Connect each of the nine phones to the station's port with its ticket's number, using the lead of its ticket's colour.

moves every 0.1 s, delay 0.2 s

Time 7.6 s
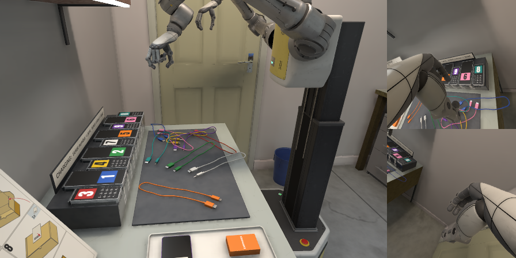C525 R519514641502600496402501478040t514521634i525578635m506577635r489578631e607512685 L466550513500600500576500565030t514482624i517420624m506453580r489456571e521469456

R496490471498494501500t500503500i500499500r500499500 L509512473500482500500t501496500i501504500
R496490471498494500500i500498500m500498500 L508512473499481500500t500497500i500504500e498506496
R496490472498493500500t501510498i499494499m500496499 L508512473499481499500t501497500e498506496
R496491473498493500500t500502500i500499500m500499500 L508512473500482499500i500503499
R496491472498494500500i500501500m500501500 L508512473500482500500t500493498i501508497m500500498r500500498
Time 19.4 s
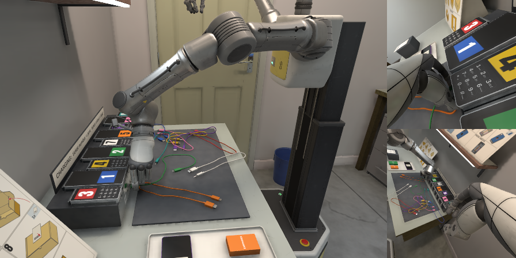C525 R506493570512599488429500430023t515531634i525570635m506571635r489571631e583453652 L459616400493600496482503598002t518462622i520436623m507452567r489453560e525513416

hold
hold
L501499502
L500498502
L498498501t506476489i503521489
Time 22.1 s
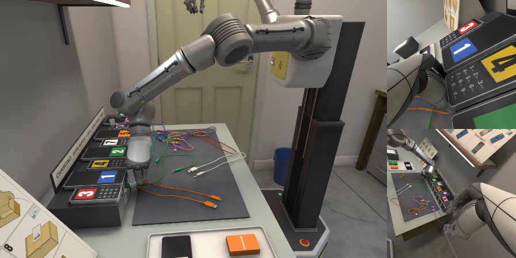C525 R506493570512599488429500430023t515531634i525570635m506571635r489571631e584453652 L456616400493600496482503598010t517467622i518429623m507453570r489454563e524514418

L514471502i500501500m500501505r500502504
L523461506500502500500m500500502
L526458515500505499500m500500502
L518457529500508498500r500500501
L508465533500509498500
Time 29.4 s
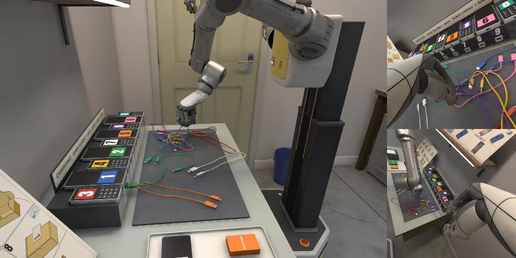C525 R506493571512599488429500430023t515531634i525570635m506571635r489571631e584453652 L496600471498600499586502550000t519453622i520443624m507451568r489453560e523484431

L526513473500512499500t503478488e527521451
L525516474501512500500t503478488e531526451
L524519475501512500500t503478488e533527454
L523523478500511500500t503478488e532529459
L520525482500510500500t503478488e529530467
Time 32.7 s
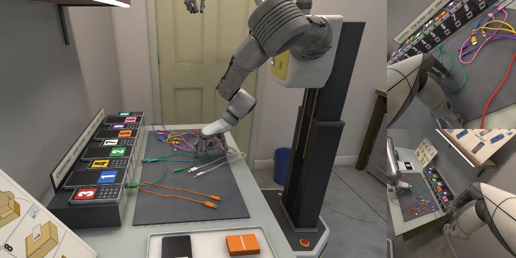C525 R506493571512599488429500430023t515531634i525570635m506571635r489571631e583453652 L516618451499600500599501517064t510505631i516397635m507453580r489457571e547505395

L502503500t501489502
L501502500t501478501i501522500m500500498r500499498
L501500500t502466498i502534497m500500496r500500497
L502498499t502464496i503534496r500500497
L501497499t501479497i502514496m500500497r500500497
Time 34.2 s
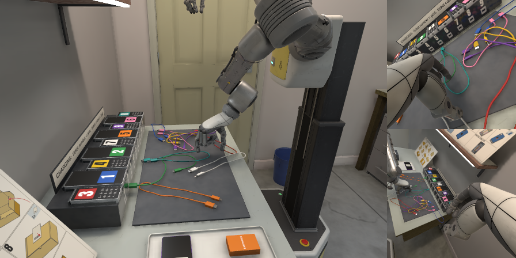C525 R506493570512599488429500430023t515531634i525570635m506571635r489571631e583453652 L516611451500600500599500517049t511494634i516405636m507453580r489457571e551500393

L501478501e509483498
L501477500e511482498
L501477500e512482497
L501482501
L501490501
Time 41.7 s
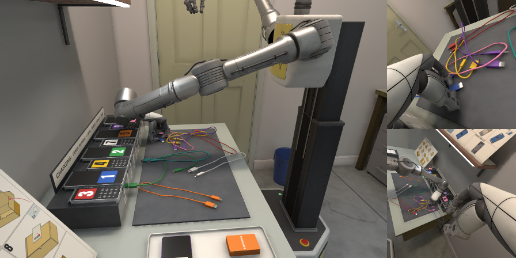C525 R506493571512599488429500430023t515531634i525570635m506571635r489571631e584453652 L464621485509600499427506432002t518463622i521437623m507453574r489456566e515546449

L502491499t503477490m500500497r500499497
L501486499t503477490m500499497
L502484499t503477490r500499498
L502489500t503477490m500499498r500499499
Lt503477490r500499499
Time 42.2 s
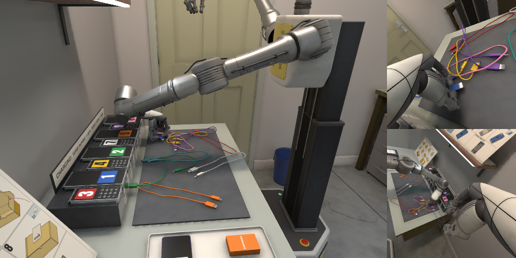C525 R506493571512599488429500430023t515531634i525570635m506571635r489571631e584453652 L465618485509600499427506432002t518463622i521437623m507453569r489455561e515543446

Lt503477490
L502499499t503477490
Lt503477490
Lt503477490
L502496499t503477490
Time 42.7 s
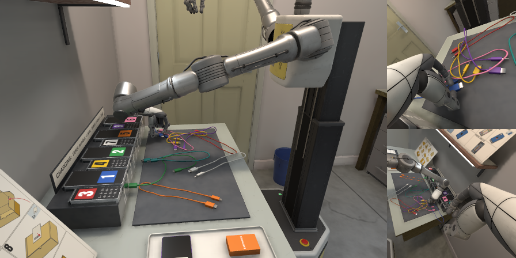C525 R506493571512599488429500430023t515531634i525570635m506571635r489571631e584453652 L465615485509600499427506432002t518463622i521437623m507452568r489454560e515542445

L502486499t503477490
L502472499500503500500t503477490
L505458498498511499500
L509448495497519498500
L511440494495525498500
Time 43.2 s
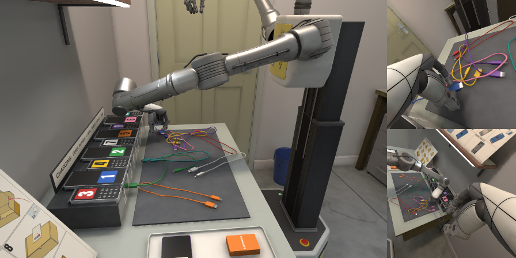C525 R506493571512599488429500430023t515531634i525570635m506571635r489571631e584453652 L465609484509600499426506433002t518463622i521437623m507452567r489454560e515538443

L512437493494528498500
Re497500498 L512436493494529498500e494451513
L513436493494530498500e497439516
L513436492493530499500e502432517
L514435492493530500500e508428518
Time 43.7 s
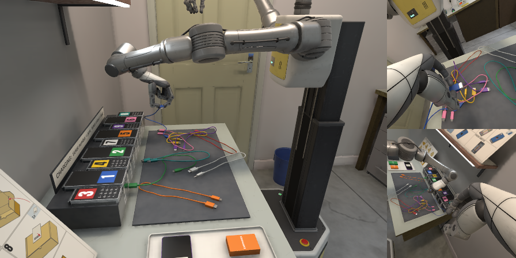C525 R506493571512599488429500430023t515531634i525570635m506571635r489571631e584453652 L469579481507599487404503471002t518463622i521437623m507452567r489454560e512516444

L514436492494529500500e514428519
L514436491494529501500e520430519
L514436491494529502500e524438513
L502499498500500499500t502477490
Lt502477490
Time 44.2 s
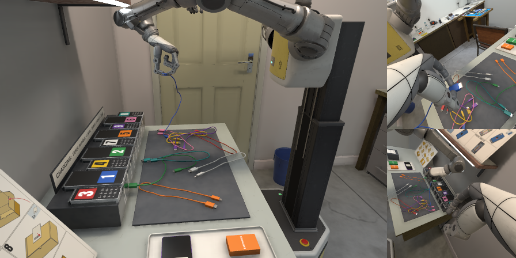C525 R506493571512599488429500430023t515531634i525570635m506571635r489571631e584453652 L475550477498597476402503519002t518463622i521437623m507452567r489454560e517481450

Lt502477490
Lt502477490
Lt502477490
Lt502477490
L511498500499506501500t502477490
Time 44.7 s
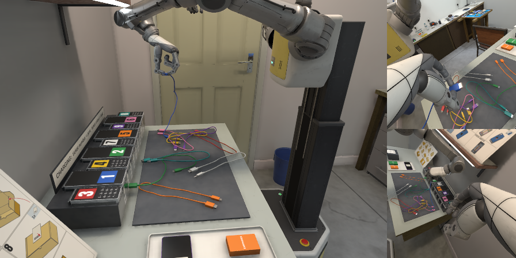C525 R506493571512599488429500430023t515531634i525570635m506571635r489571631e584453652 L476549477498597475402503520002t518463622i521437623m507452567r489454560e517481450

L524496501498515501500t502477490
L534485500497524502500t502477490e517464498
L537471497496529502500t502477490e525452499
L530455492496528503500t502477490e530452496
L516444487496525503500t502477490e534452498
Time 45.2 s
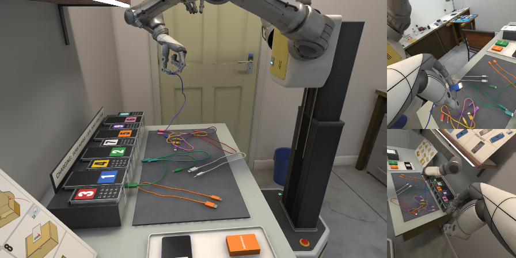C525 R506493571512599488429500430023t515531634i525570635m506571635r489571631e584453653 L483547477491596474408502539002t518463622i521437623m507452567r489454560e521473448

L506437484496522503500t502477490e536455496
L501435483497520503500t502477490e536463491
L501436482498519504500t502477490e541464491
L503437480498519504500t502477490e544467488
L511443472498517504500t502477490e544477476
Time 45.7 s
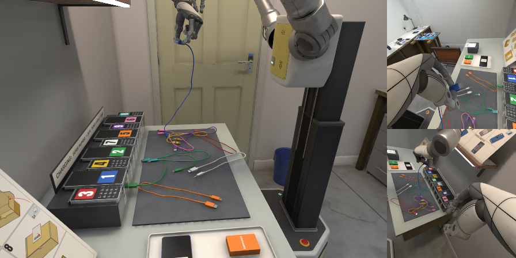C525 R506493571512599488429500430023t515531634i525570635m506571635r489571631e583453652 L490519471473593476434501575002t518463622i521437623m507452567r489454560e540448444

L520454461498514504500t502477490e544488462
L527471450499509503500t502477490e543498454
L532487444t502477490e540508452
L534497443t502477490e539516452
L535500444t502477490e538521453
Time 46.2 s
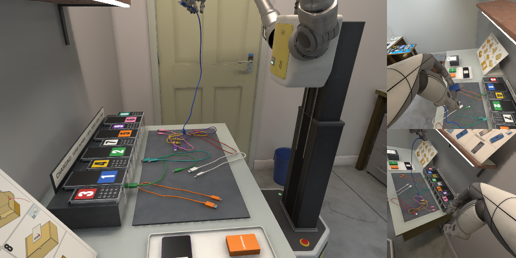C525 R506493571512598487429500430023t515531634i525570635m506571635r489571631e583453652 L497493454461591483458499591002t518463622i521437623m507452567r489454560e565437427

L535501445t502477490e540524455
L534504444499499499500t502477490e543525461
L523517449499500497500t502477490e531529466
L508534456500501496500t502477490e512537468
L492548467501502495500t502477490e494537475
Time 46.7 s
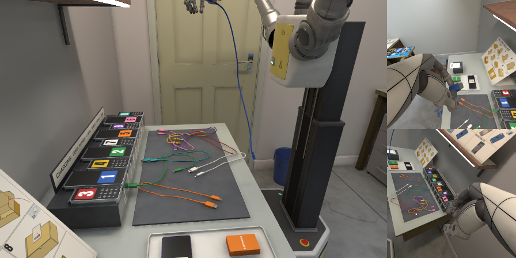C525 R506493570512599488429500430023t515531634i525570635m506571635r489571631e583453652 L514493424461591484459498591002t518463622i521437623m507452567r489454560e588449402

L480555477501502495500t502477490e483527487
L475557484501502495500t502477490
L475557487501502495500t502477490
L476556487501503495500t502477490
L476556487502503495500t502477490e470511503
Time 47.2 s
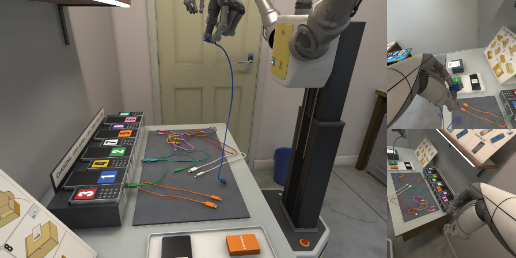C525 R506493570512599488429500430023t515531634i525570635m506571635r489571631e583453652 L510518408468594487463500593002t518463622i521437623m507452567r489454560e587465391

L475556486502503495500t502477490e467517502
L474557486502503496500t502477490e466521502
L474558486501503496500t502477490e465524503
L474558486501503495500t502477490
L475557486501503496500t502477490
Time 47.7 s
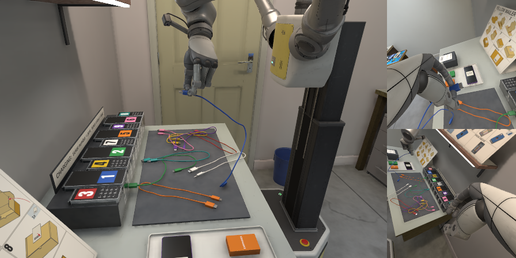C525 R506493570512599488429500430023t515531634i525570635m506571635r489571631e583453652 L497549400478597491467501595002t518463622i521437623m507452567r489454560e571472392

L475557487501503496500t502477490
L474557487501503496500t502477490
L474558487502503496500t502477490
L474558487501503496500t502477490e462535518
L474558487501503496500t502477490
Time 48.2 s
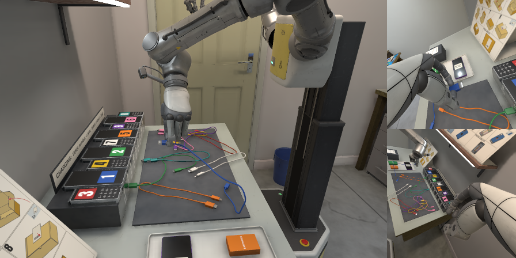C525 R506493570512599488429500430023t515531634i525570635m506571635r489571631e584453652 L483580392488599494473502596002t518463622i521437623m507452567r489454560e552485397

L477554490500503497500t502477490
L481550494500502498500t502477490
L483537497t502477490
L484523499t502477490
L489510501t502477490
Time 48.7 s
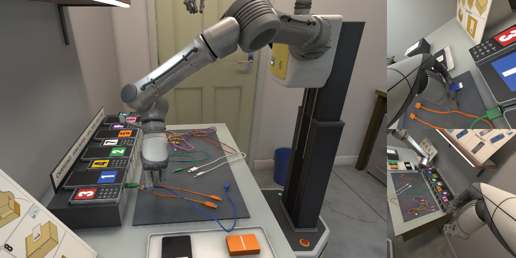C525 R506493570512599488429500430023t515531634i525570635m506571635r489571631e584453652 L470610386496600496477503597002t518463622i521437623m507452567r489454560e535506406

L496503502t502477490
Lt502477490
Lt502477490
Lt502477490
Lt502477490
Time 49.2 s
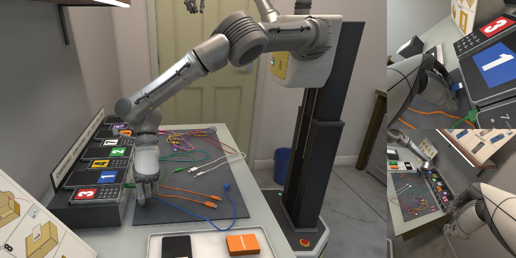C525 R506493570512599488429500430023t515531634i525570635m506571635r489571631e584453652 L466616386496600496478503597002t518463622i521437623m507452567r489454560e531513409

Lt502477490
L500499502t502477490
Lt502477490
Lt502477490
Lt502477490
Lt502477490
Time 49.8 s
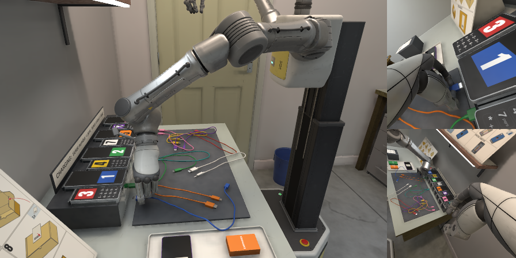C525 R506493570512599488429500430023t515531634i525570635m506571635r489571631e584453652 L465616386495600496478503597002t518463622i521437623m507452567r489454560e530513410

Lt502477490
L499498500500500501500t502477490
L496498500499501502500t502477490
L495499500499501502500t502477490
L496499500499501502500t502477490
L496498500499501503500t502477490
L496498500t502477490
L497498500t502477490
